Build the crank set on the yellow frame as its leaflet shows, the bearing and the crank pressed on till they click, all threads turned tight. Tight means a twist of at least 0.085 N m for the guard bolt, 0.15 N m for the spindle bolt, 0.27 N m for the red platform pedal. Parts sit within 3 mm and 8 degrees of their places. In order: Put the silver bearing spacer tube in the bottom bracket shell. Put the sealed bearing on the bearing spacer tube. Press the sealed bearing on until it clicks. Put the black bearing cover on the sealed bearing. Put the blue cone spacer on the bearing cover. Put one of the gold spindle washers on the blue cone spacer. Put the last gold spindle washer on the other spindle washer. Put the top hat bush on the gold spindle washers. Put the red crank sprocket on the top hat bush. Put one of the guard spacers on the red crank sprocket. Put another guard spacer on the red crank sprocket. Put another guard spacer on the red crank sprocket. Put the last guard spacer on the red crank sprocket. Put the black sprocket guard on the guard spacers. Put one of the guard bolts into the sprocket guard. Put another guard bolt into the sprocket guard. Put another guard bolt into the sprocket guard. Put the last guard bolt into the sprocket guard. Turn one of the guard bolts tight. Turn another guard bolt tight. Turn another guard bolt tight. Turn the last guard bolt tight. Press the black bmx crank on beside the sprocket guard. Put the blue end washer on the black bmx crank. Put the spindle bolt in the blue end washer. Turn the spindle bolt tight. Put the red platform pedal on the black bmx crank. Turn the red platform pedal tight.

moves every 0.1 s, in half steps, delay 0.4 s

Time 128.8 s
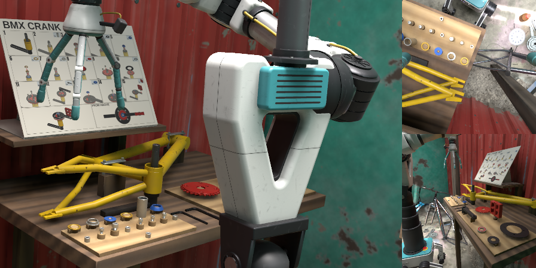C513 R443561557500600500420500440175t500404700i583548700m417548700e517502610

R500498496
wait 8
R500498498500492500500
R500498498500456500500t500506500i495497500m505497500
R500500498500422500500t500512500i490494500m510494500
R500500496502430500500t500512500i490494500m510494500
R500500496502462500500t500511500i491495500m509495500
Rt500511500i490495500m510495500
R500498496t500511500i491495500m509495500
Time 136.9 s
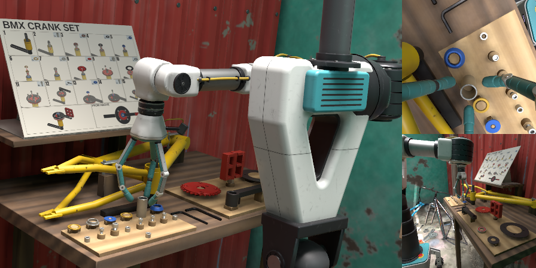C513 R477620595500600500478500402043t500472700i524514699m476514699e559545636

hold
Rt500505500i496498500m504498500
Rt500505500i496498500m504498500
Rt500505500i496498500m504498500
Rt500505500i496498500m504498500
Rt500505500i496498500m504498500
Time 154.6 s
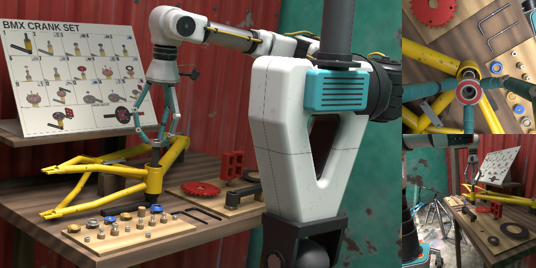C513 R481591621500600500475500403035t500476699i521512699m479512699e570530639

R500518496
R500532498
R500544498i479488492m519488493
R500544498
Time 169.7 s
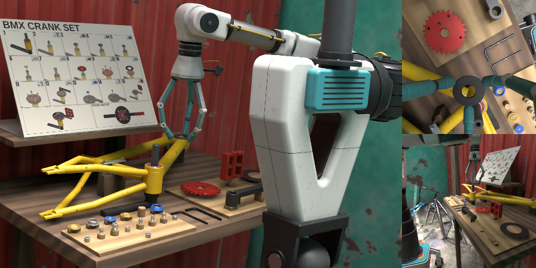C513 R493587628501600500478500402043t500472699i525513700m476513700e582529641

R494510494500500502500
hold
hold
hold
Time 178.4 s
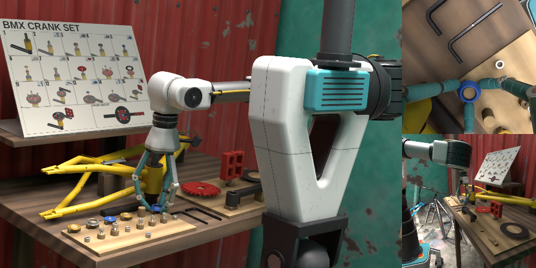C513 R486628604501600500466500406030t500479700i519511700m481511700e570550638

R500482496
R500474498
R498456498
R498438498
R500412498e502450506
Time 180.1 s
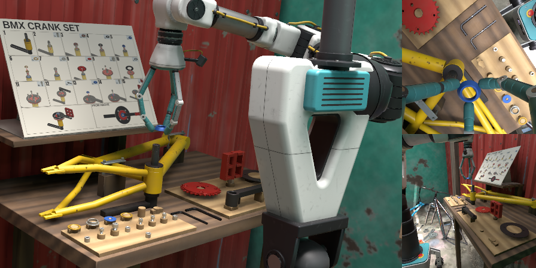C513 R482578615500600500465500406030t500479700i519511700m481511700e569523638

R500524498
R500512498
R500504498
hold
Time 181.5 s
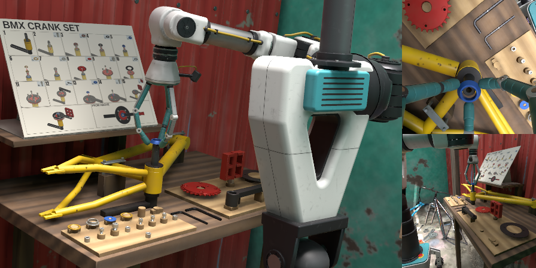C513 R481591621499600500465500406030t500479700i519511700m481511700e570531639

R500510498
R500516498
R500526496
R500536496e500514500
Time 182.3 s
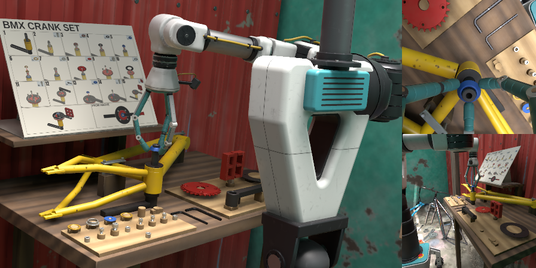C513 R481596621499600500465500406030t500479700i519511700m481511700e570534639

R498504496
hold
hold
hold
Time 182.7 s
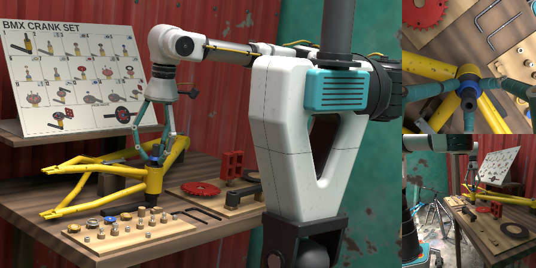C513 R481602621499600500465500406030t500479700i519511700m481511700e571536639

Rt500501499i499499499m504497499
Rt500501500i499500500m501499500
Rt500499500i501500500m499500500
Rt500499500i501501500m499501500
Rt500498500i502501500m498501500
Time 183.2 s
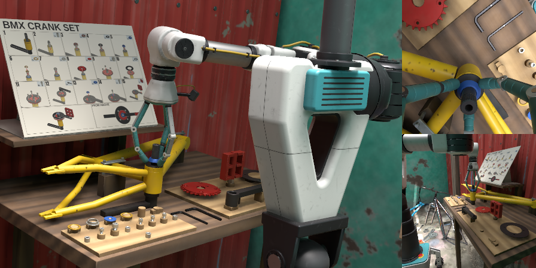C513 R481603621499600500465500406030t500479700i519511700m481511700e571536639

Rt500498500i502501500m498501500
Rt500495500i504503500m495503500
Ri503502499m496502499
Rt500498499m498501499
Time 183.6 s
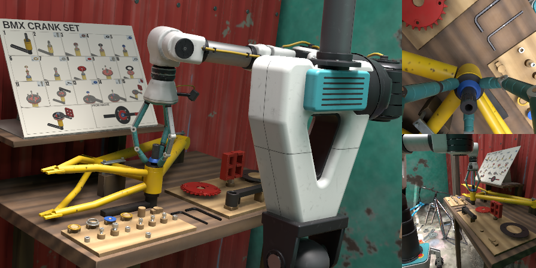C513 R481603621499600500465500406033t500477700i520512700m480511700e571536639

hold
hold
hold
R500484498t500503500i498499500m502499500
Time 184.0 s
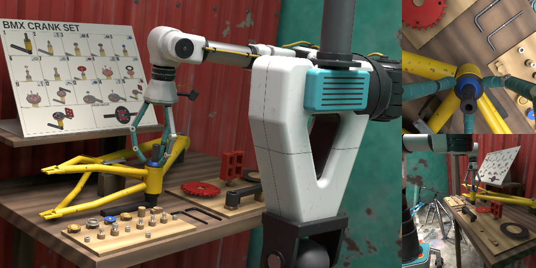C513 R481603621499600500465500406043t500472700i524514700m476514700e571536639

R500470498t500504499i495497499m505497499
R500446498t500501500i498499500m502499500
R500428494
R493416474t500499501
R483420449
R474452419500496498500
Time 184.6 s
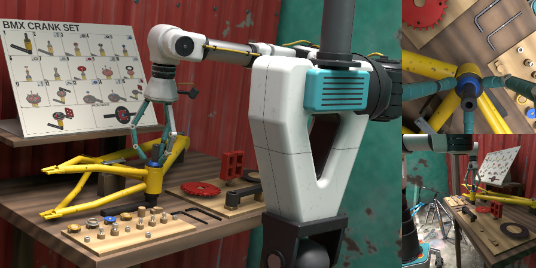C513 R481600621499600500465500406038t500475699i522513699m478512699e571535639

R469492400500494498500e443486483
R466530396500492498500
R469554400500490500500
R473574409500490500500
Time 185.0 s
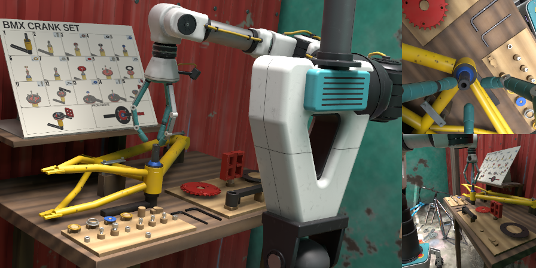C513 R479587617499600500465500406037t500474700i522513699m479512699e568529638

R476588421500490500500
R483600439500492500500
R486604455498492500500
R493586474
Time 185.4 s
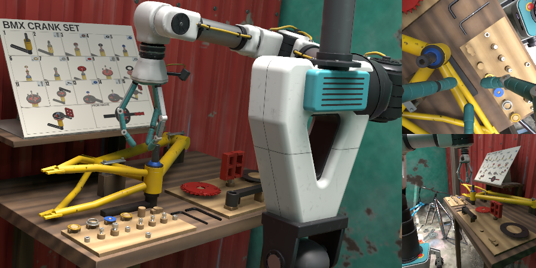C513 R473592598500600500470500405037t500474700i522513699m479512699e555530634

R497564486
R500538494
R500524496e504510502
R500512498
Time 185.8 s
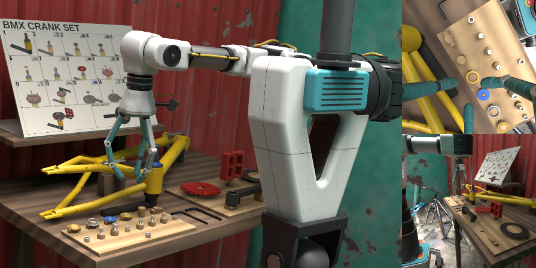C513 R470610587501600500475500403037t500474700i522513699m479512699e549541632

hold
hold
hold
R498508498
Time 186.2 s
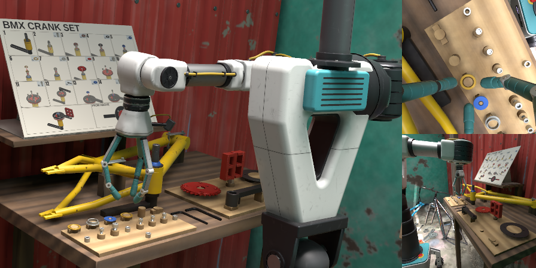C513 R469617587500600500476500403037t500474700i522513699m479512699e549544632

R498520498
R498534498
R498540498
R500538498
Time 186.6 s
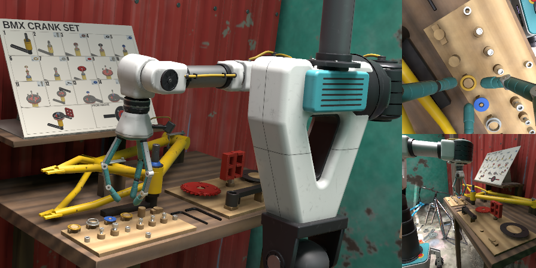C513 R470618587500600500476500403037t500474700i522513699m479512699e549544632

R500528498
R500516498
R500510498
hold
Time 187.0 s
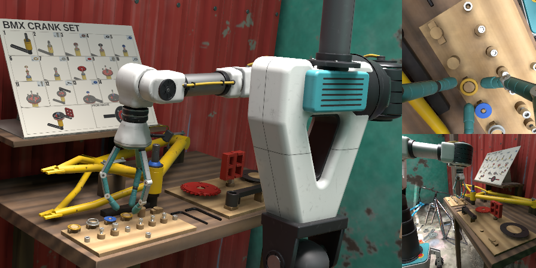C513 R469624587501600500476500403037t500474700i522513699m479512699e549547631

hold
hold
Rt500504500i498499500m502499500
Rt500506500i496498500m504498500
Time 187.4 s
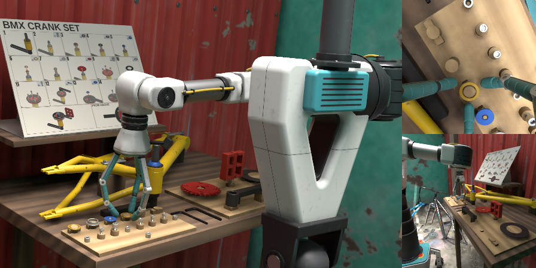C513 R469627587500600500476500403037t500474700i522513699m479512699e549549631

Rt500506500i496498500m504498500
Ri496498500m504498500
Rt500504499i497498499m504498499
Ri497498499
Rt500504499i496498499m504498499
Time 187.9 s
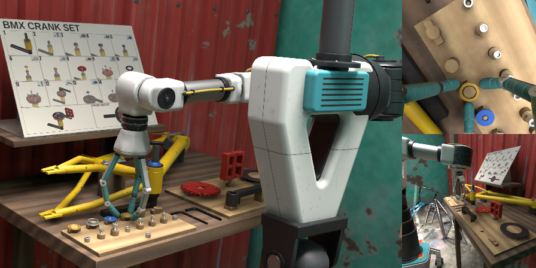C513 R469628587500600500476500403028t500480700i518511699m482510699e549549631

hold
hold
R500494496t500505499i493496498m507496498
R500490496i493495498
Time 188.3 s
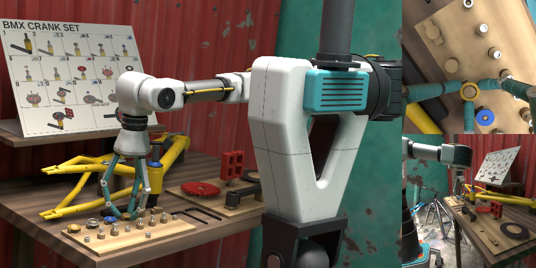C513 R469627587500600500476500403026t500482699i518510699m483510699e549549631

R500482496
R500472498
R500454498i494497498m506497498
R500436498t500504498
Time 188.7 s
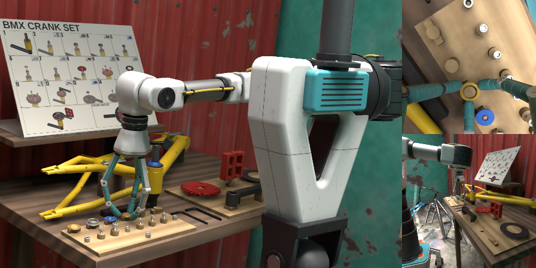C513 R469627587500600500476500403025t500483700i517510699m483510699e549549631

R502410504t500503499i495497499m505498499
R505390516502500500500m506497498e513436509
R512382535t500504499i493496498m507497498e527430515
R519390555t500505499
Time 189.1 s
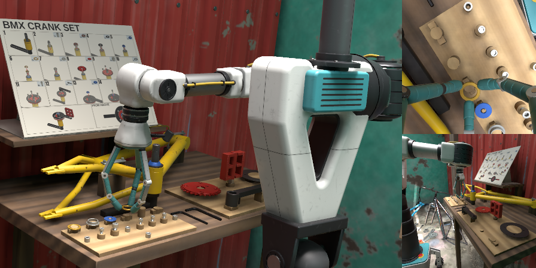C513 R469620587500600500476500403025t500483699i517510699m483510699e549545632

R528406577i492496497
R533422594m507496498
R536442606
R536460608
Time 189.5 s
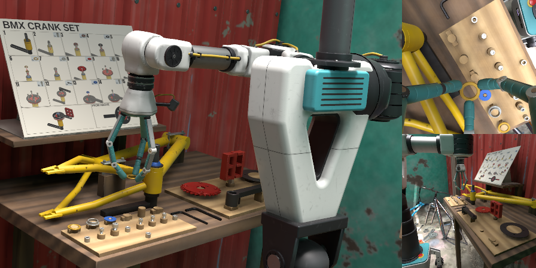C513 R471600593500600501476501403025t500482699i517510700m484510699e553534634

R531482588
R523496563
R514506535
R505508518
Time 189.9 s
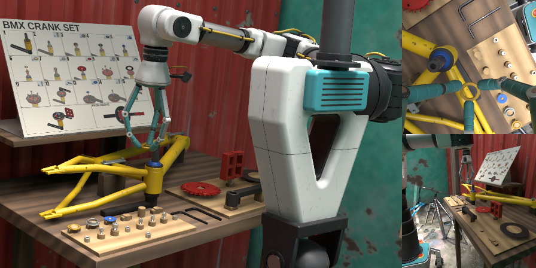C513 R477589609500600500476500403025t500482699i517510699m483509699e562529637

hold
R500502500
hold
hold
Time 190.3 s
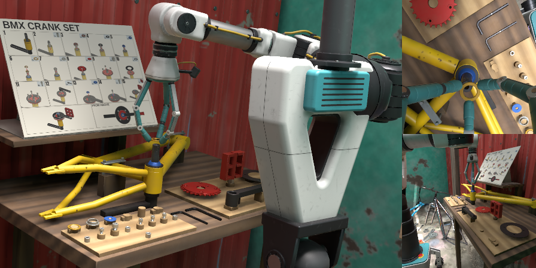C513 R481589621500600500476500403025t500482699i517510699m483509699e570530639

hold
R500500498m508497498
R500502498
R500504498
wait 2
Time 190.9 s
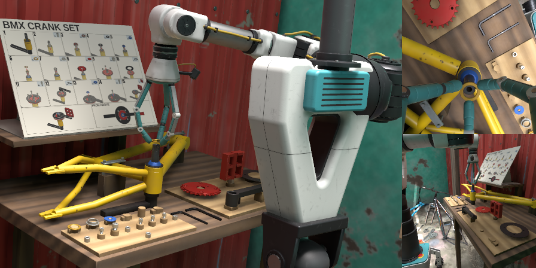C513 R481590621500600500476500403025t500482699i517510699m483509699e570530639

hold
hold
R498500498
R498504498
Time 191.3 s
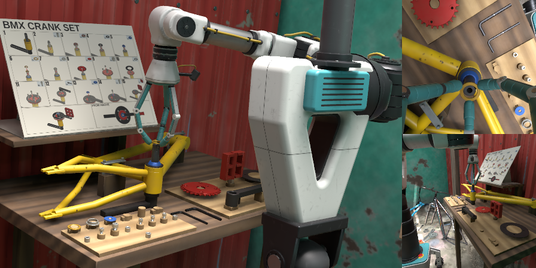C513 R481591621500600500476500403025t500482699i517510699m484510699e570531639

R498506498e508500502
R500506496
R500506496500500502500
R500510496
R500518498
R500530498
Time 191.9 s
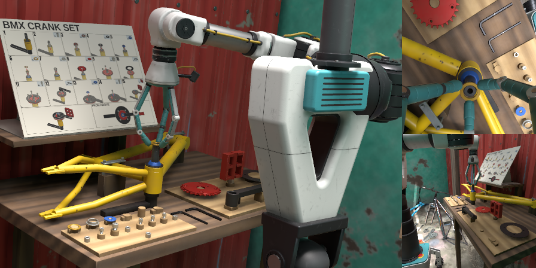C513 R481592621500600500476500403025t500482699i517510699m484510699e570530639

R500540496
R500538496
R500530498
R500518498
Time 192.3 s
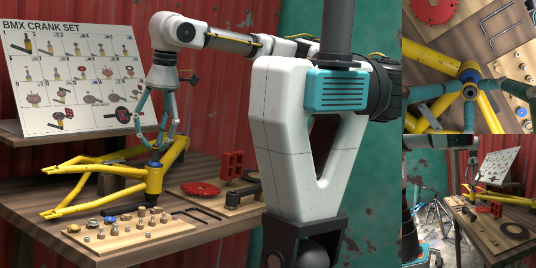C513 R481595621499600500476500403025t500482699i517510699m484510699e570532639

R500512498
hold
hold
R500498496
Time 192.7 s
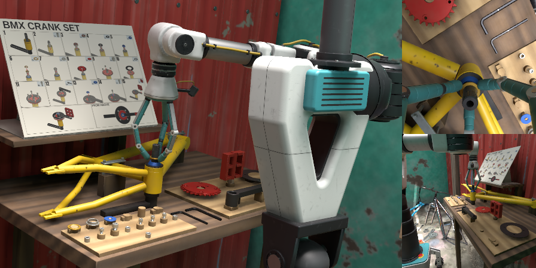C513 R481601621499600500476500403025t500482699i517510699m484510699e571536639

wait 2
Rt500502499i496498499m504498499
Rt500499500i500500501m500500501
Ri501500500m499501500
Rt500499500i501501499m499501499
Rt500498500i502501499m498501499
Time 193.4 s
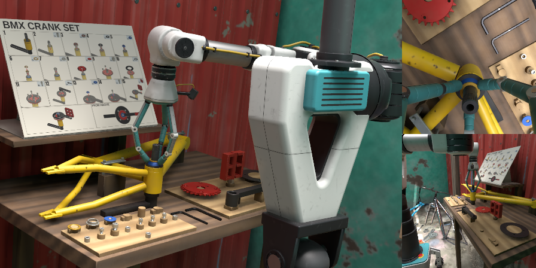C513 R481602621499600500476500403025t500482699i517510699m484510699e571536639

Rt500497500i502501500m498501500
Rt500494500i503502500m497502500
Ri502501500m497501500
Rm498501500
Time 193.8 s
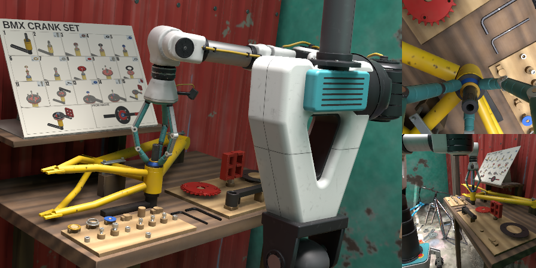C513 R481602621499600500476500403028t500481699i519511699m482511699e571536639

hold
hold
hold
R500484498
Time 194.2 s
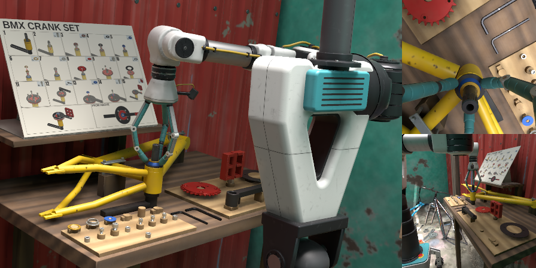C513 R481602621499600500476500403038t500474699i522513699m478513699e571536639

R500468498
R500442498
R496424492
R480418467e471454492
R462426436e449454485
R445452409e429468478
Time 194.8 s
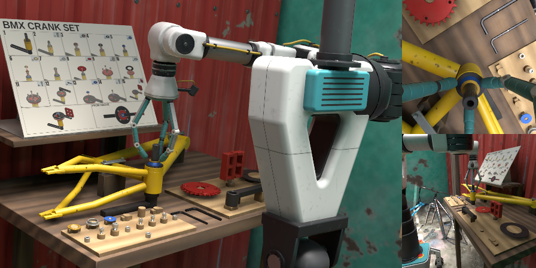C513 R481597621499600500476500403038t500474699i522513699m478513699e571534639

R436478393500498498500e418484472
R434500387500496498500e412496467
R434512387500494500500e412502463
R434524389500494500500e416510461
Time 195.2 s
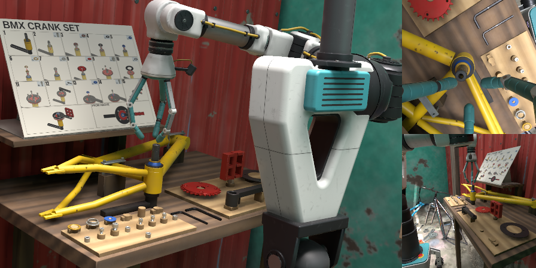C513 R475585612499600500476500403038t500474699i522513699m478513699e563526637

R436532389498494500500e413516455
R436540391498494500500e415520451
R438548395500494500500
R441560401500494502500
